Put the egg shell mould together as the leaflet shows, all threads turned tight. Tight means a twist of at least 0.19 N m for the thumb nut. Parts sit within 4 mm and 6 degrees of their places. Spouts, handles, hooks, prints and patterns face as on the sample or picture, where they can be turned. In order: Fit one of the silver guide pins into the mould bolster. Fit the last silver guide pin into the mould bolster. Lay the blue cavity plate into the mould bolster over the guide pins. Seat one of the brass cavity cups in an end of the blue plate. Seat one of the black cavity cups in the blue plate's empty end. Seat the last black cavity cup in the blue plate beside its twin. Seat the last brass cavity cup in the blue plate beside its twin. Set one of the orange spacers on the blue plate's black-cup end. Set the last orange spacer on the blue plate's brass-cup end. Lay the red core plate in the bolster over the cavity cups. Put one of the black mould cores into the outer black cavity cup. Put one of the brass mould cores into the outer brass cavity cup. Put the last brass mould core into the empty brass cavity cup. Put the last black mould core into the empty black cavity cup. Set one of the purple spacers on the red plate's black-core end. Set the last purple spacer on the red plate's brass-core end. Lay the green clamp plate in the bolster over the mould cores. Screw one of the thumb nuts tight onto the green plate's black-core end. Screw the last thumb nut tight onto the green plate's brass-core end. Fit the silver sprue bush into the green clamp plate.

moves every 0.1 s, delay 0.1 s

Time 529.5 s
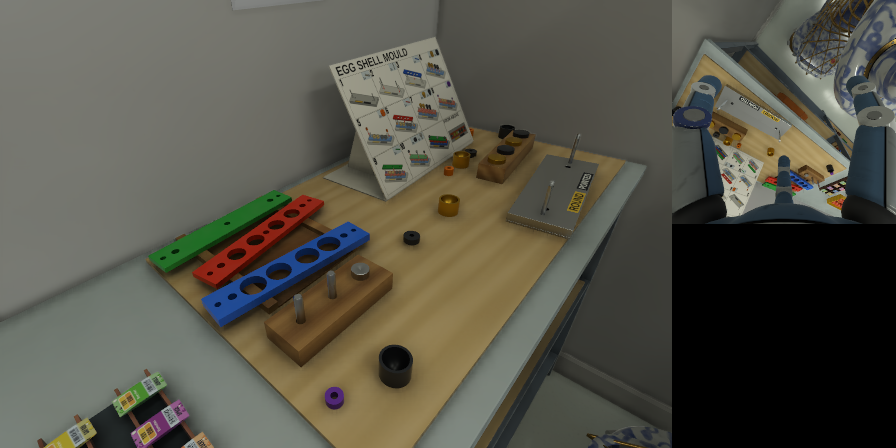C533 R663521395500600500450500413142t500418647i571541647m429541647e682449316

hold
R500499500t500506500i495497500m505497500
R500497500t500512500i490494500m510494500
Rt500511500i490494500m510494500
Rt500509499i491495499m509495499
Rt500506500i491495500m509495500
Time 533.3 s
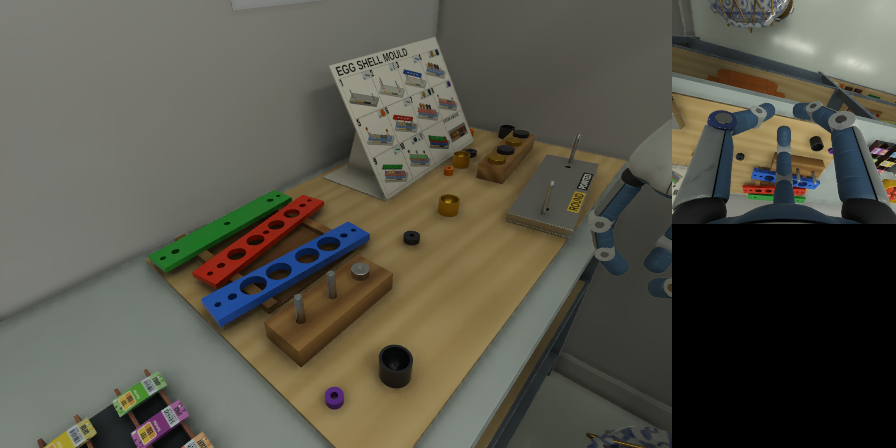C533 R567559320499600500413499450025t500479646i518510646m482510646e634452322

B530509470
R499500500 B536510464
B539510461
B540511460
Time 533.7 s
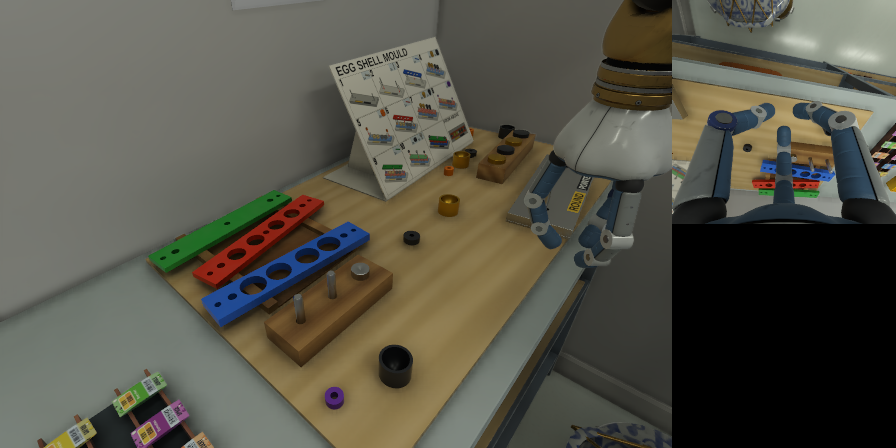C533 R556560332499600500409500458025t500479646i518510646m482510646e624452328

B538510461
B534509465
B529508471
B521506479
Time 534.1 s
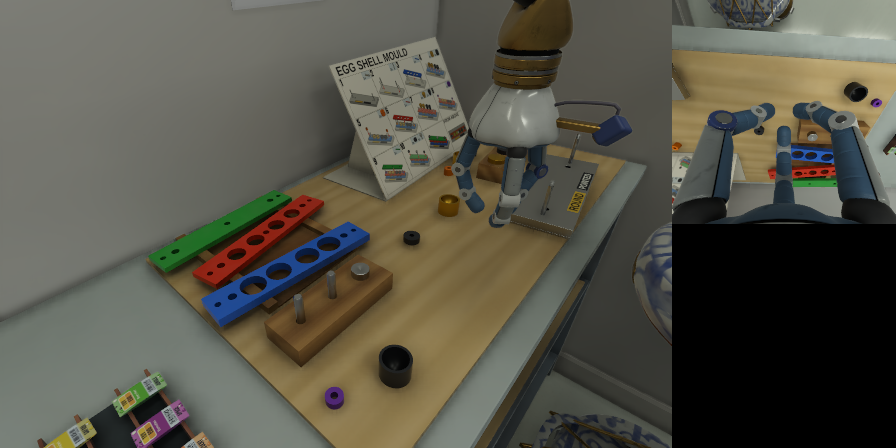C533 R542560352500600500405500469025t500479646i518510646m482510646e609452339

B512504488
hold
hold
R496501498 B500500500
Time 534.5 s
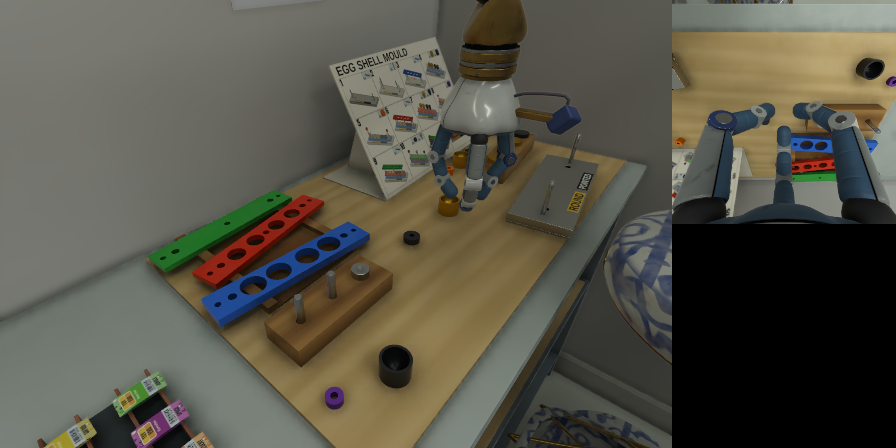C533 R538560359500600500404500473025t500479646i518510646m482510646e604452344

R490503497
R481505493500499500500
R474506489
R466509486500499500500
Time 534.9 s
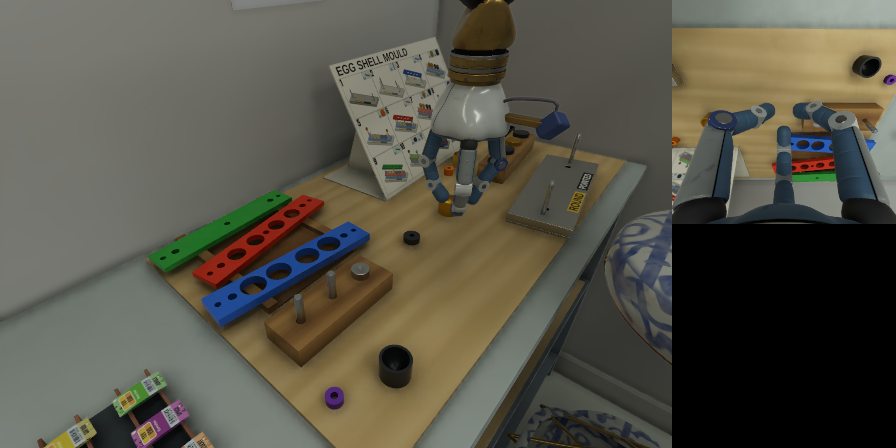C533 R533561357500600500404500472025t500479646i518510646m482510646e600454344

R458511484500499500500
R455512482500498501500
R455512481500498501500
R455512482500498501500
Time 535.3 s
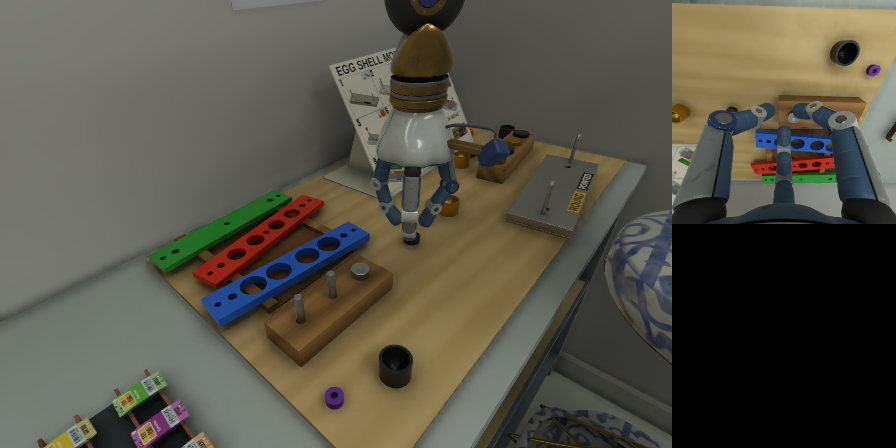C533 R515565351500600500405500470025t500479646i518510646m482510646e585462344

R454512482
R454512482500499501500
R456511482500498501500
R462510485
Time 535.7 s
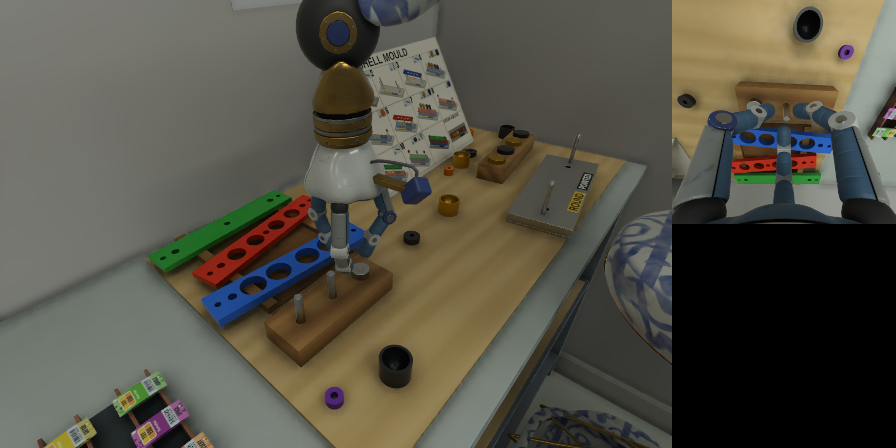C533 R493571342501600501405501468025t500479646i518510646m482510646e565480341

R470508488
R480505492500499501500
R488503495
R494501498
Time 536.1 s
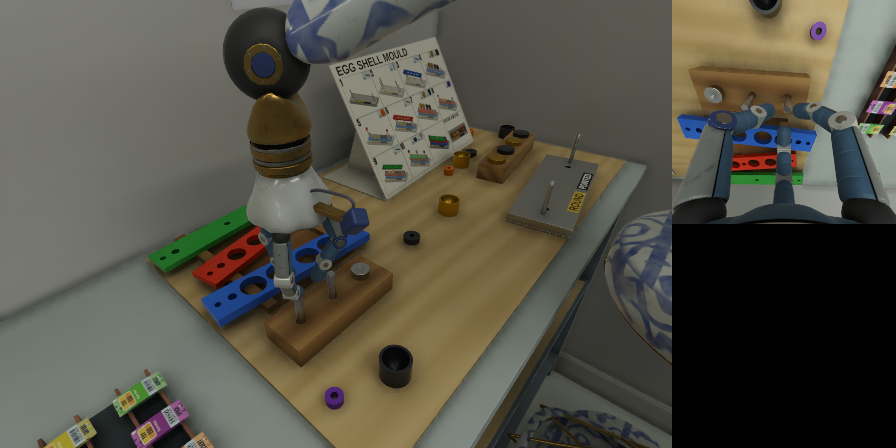C533 R481574337501600501406501466025t500479646i518510646m482510646e558490339

hold
hold
hold
hold
R500503501
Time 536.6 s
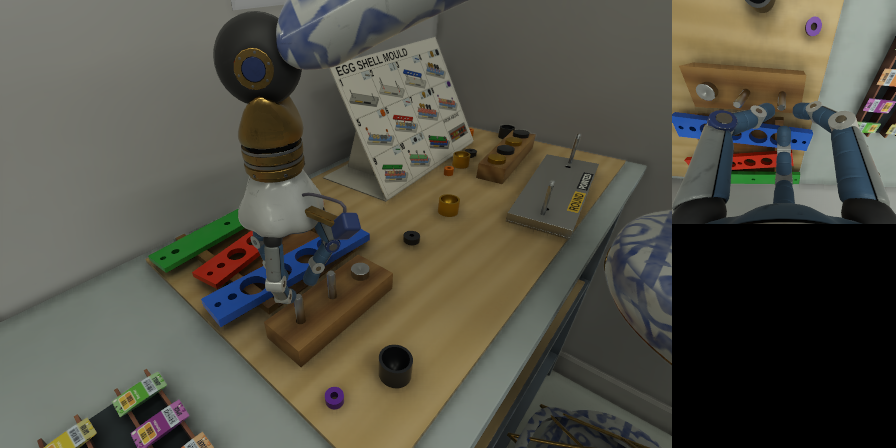C533 R480574337500600501406500466025t500479646i518510646m482510646e558490339

R500507502
R501513503
R501517503
R501517501
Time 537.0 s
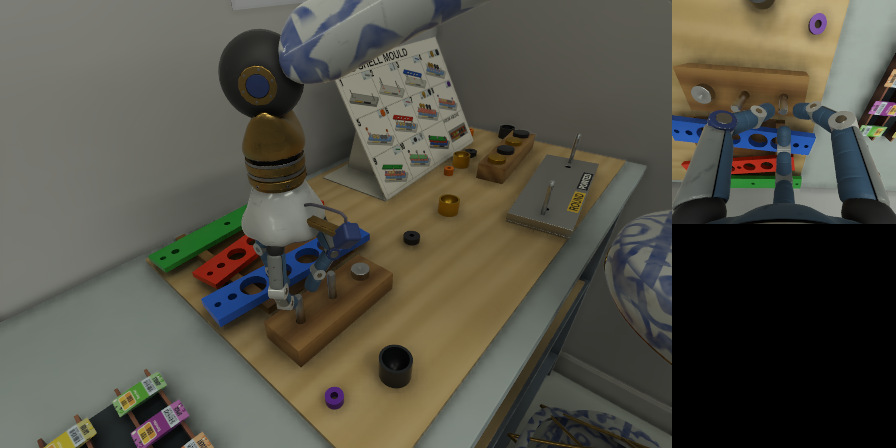C533 R480579338500600501406500466025t500479646i518510646m482510646e558491339

R500515500
R500512500
R500508500
hold
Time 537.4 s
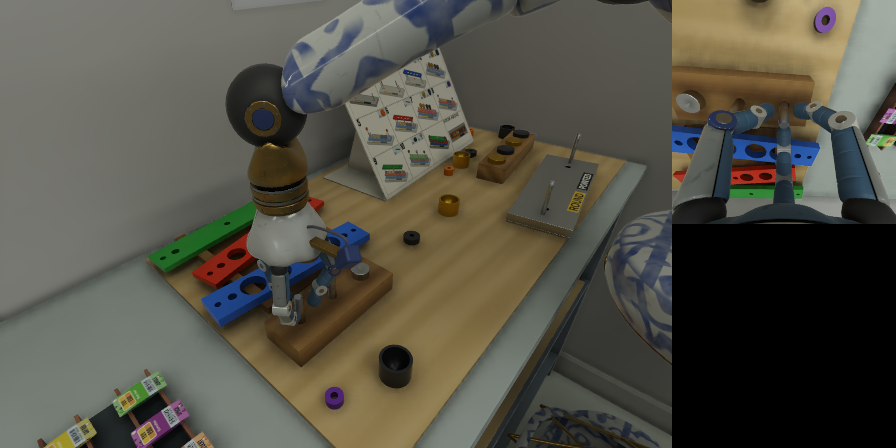C533 R480585338500600501406500466025t500479646i518510646m482510646e556494339

hold
hold
R500500500
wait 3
Rt500505500i496498500m504498500
hold
Rt500505500i496498500m504498500
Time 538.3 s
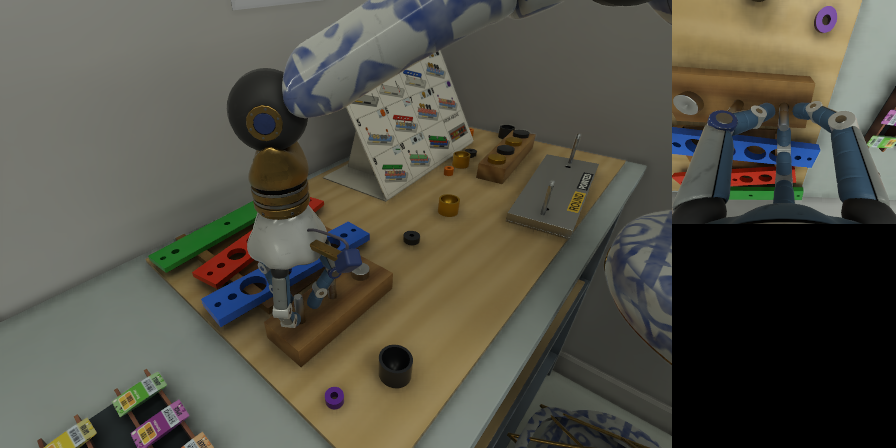C533 R480586338500600501406500466021t500482647i516509646m484509646e556494339

Rt500505500i496498500m504498500
Rt500505500i496498500m504498500
Rt500505500i496497500m504497500
Rt500500499i500499500m504497500
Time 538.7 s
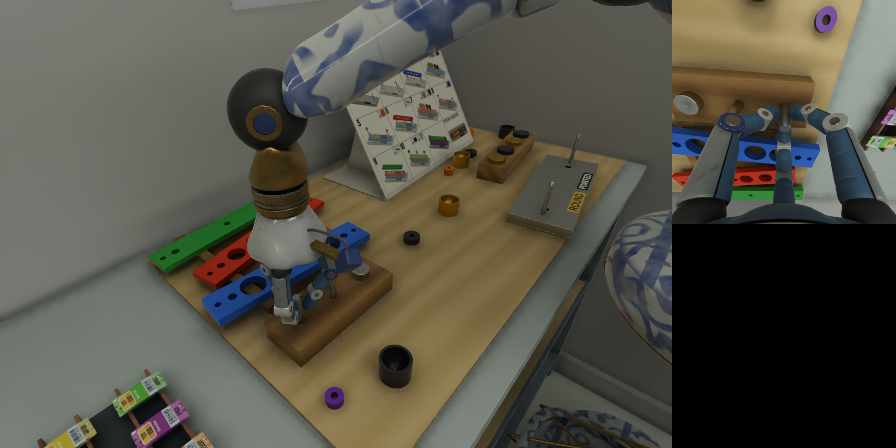C533 R480586338500600501406500466011t500488647i512507647m488507647e556494339

Rt500499500m502499500
Rt500506497i493496496m506497496
Rt500511496i487493494m509495494
R500497500t500511495i487493493m510494494
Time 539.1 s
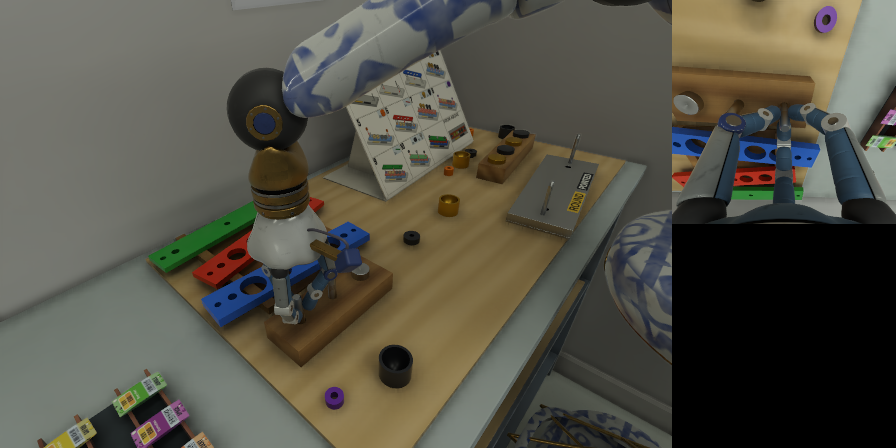C533 R480586338500600501406500466008t500488646i512506647m490506646e556494339

R500492501
R500485501m510494494
R500477500
R502468501500499500500i487492492m511493493
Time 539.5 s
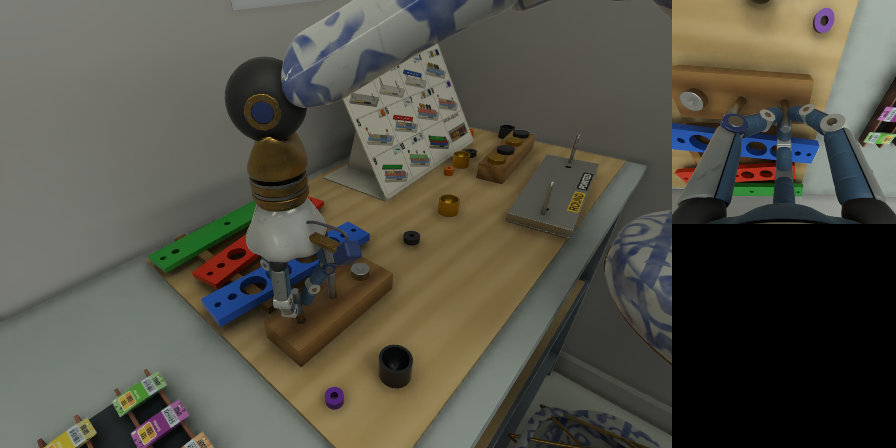C533 R480581338500600501406500466007t500489646i511507647m491506646e558492339

R505462503500498500500t500511494i486491491m512492492
R513462509500498500500t500512494i484490490m514492491
R524467516500497500500
R534477523500497500500m514492491
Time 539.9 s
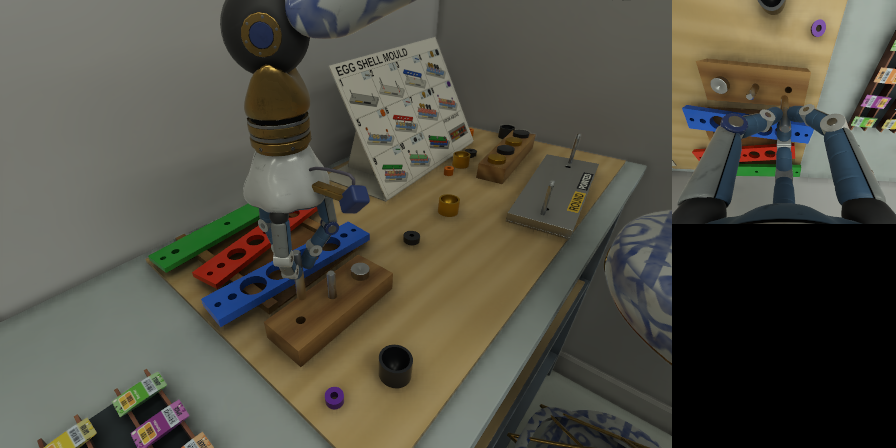C533 R483567340499600501407500464007t500490646i511506646m491505646e562484340

R539490527500497499500
R542499529500497499500
R543503530500497499500
R543504530500497499500
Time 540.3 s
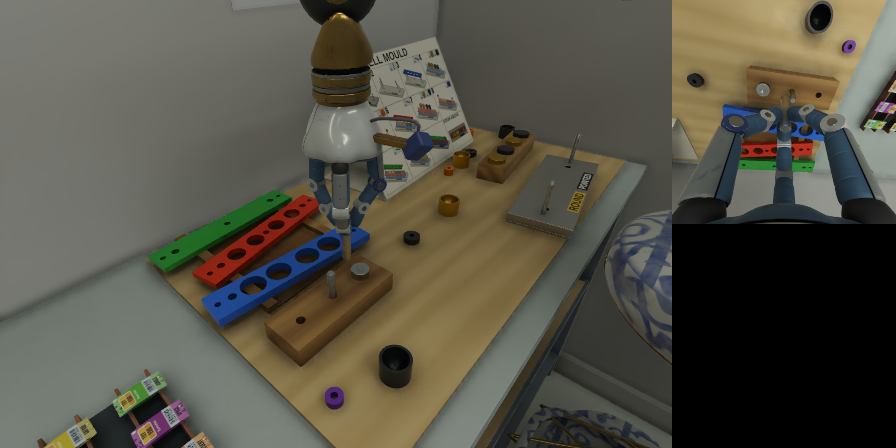C533 R500561351499600501409499460006t500490646i511506646m491506646e576469346

R542504529500497499500
R542504529500497499500
R542504529500497499500
R542504529500497499500
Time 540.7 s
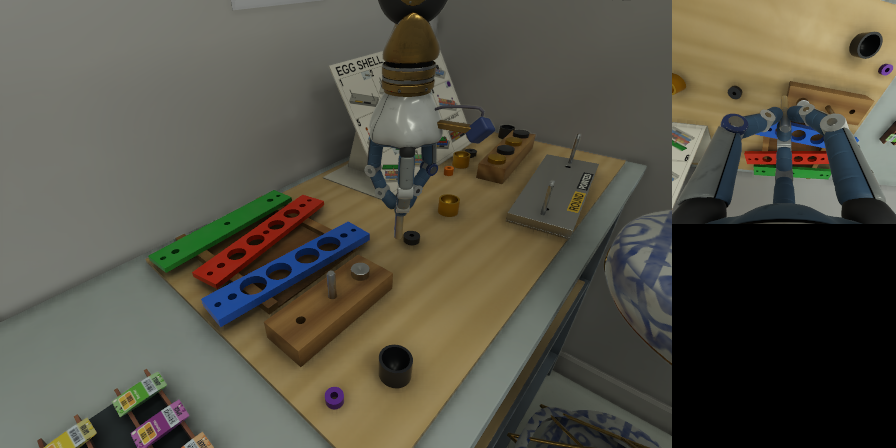C533 R521564365499600500411499455006t500490646i511506646m491506646e591459351

R542504529500497499500
R542504529500497499500
R542504529500497499500
R541504529
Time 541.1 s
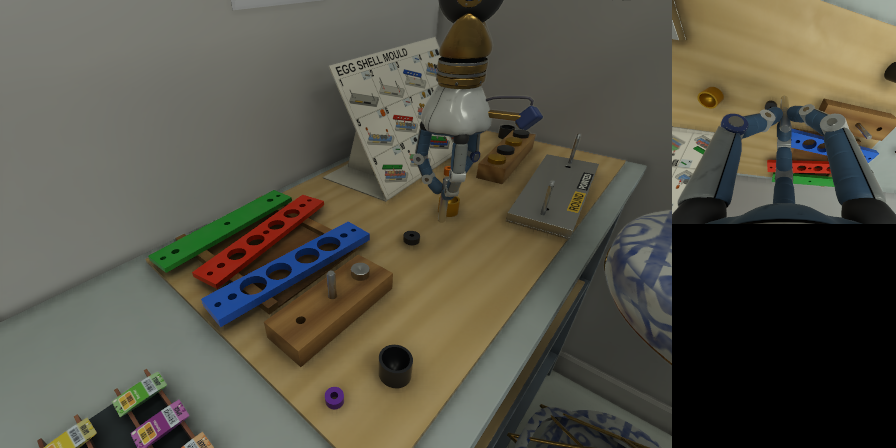C533 R540566378499600500413499450006t500490646i511506646m491506646e602454354

R541504529500498500500
R541504529500497500500
R542504529501496499500
R542504529501497499500
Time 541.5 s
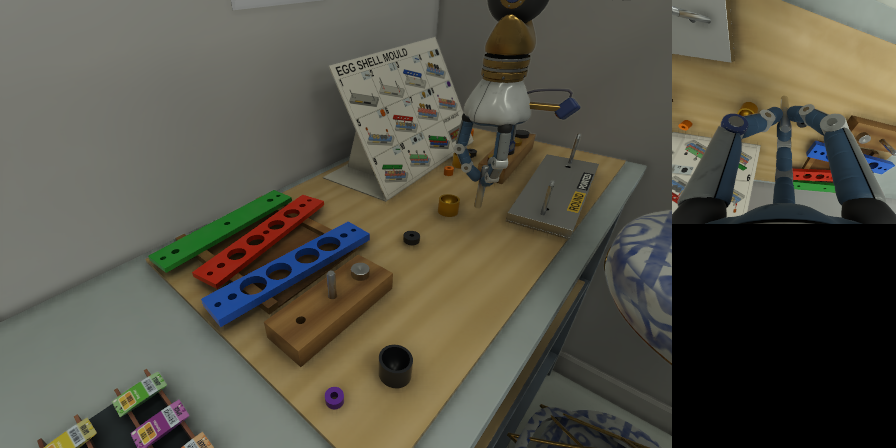C533 R559568391499600500415499447006t500490646i511506646m491506646e610452355

R542504528500497499500
R543504527500497499500
R543504525501497500500
R540504518501498500500
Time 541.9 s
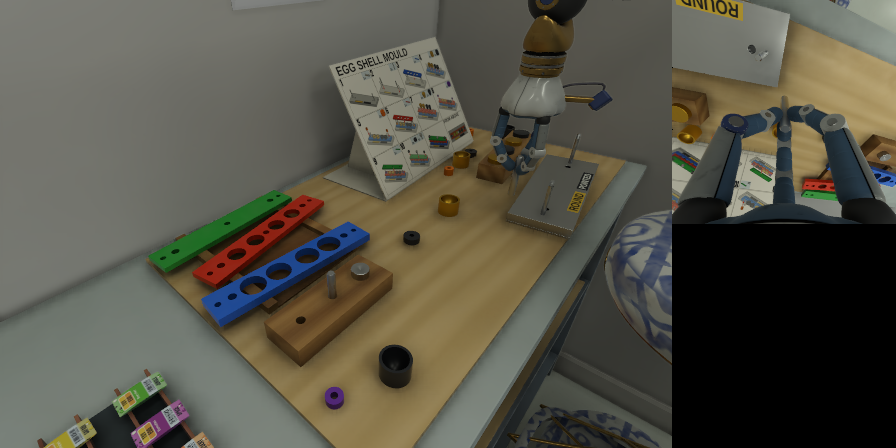C533 R576570402500600500418500443006t500490646i511506646m491506646e615451357

R536503508500498499500
R527502500500498499500
R517501496
R509501496
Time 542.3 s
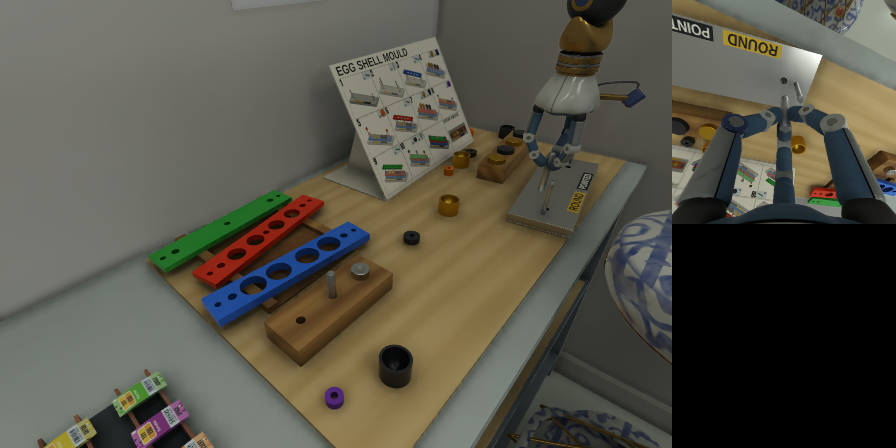C533 R593572406499600500420500440006t500490646i511506646m491506646e621450356

hold
hold
hold
hold
hold
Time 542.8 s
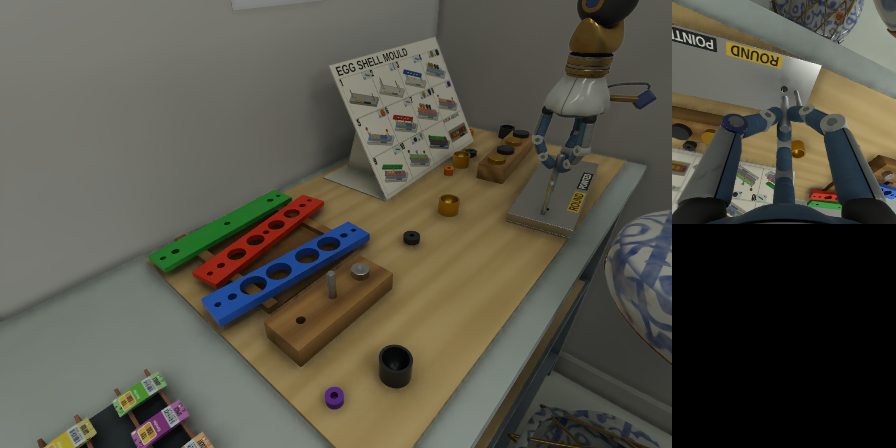C533 R594572405500600500420500440006t500490646i511506646m491506646e621450356

Rt501512493i483489489
hold
hold
R501503500500499499500
R501508500
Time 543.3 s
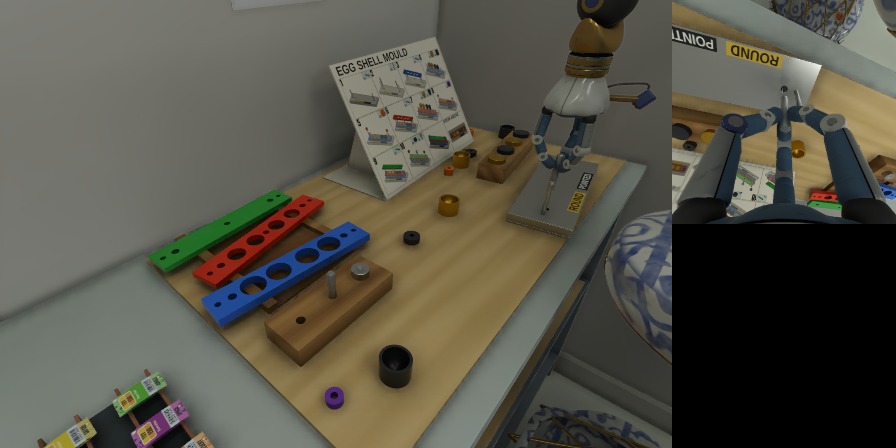C533 R594572405500600500420500440006t500490646i511506646m491506646e621450356

R501514500499500499500
R501517499e488505511
R501514500
R500510500
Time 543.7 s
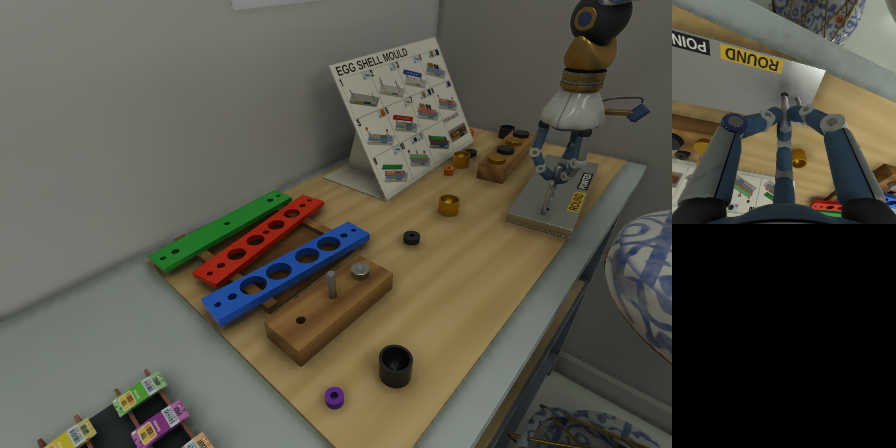C533 R594579405501600499420501440006t500490646i511506646m491506646e616452361

R500507500
R498506500
R499505500
hold
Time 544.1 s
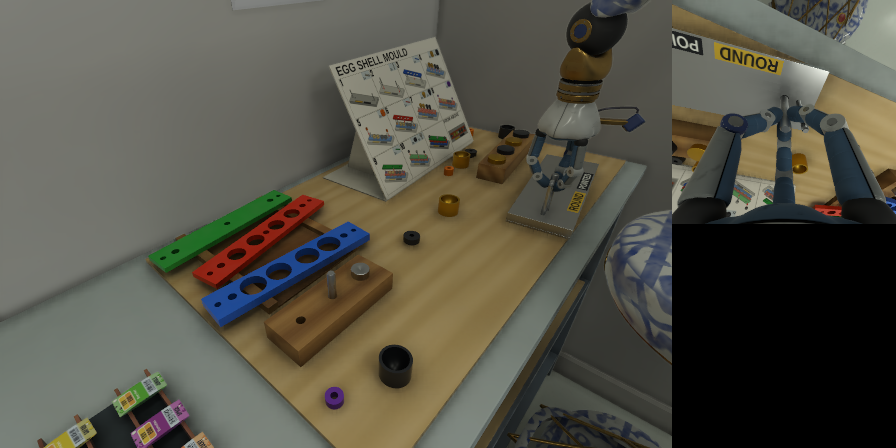C533 R594582405501600499420501440006t500490646i511506646m491506646e615453363

R501502500
hold
hold
R500504500t501514493i481488488m515491491
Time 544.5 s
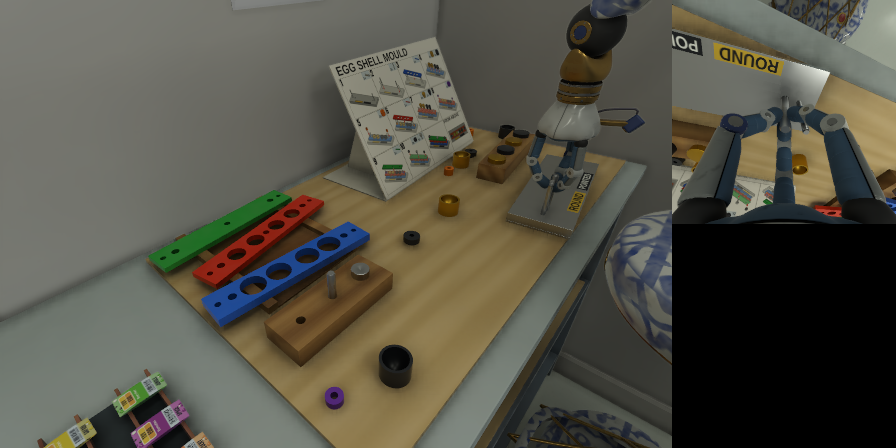C533 R594582405501600499420501440006t500490646i511506646m491505645e615453363

R500506500t501515492i480488486m516490489
R500509500t501515492
R500512499t501515492m517490489
R501511499t501515492
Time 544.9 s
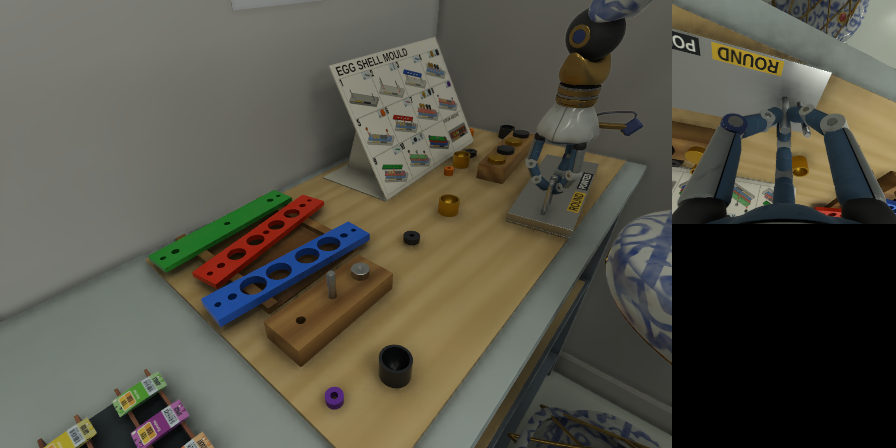C533 R594584405501600500420501440006t500490646i510506645m490504645e614454365

Rt501515492
Ri481489488m519491488
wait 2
R500503500t500508496i490494495m510495495
R500500500t500499500i499500500m501500500
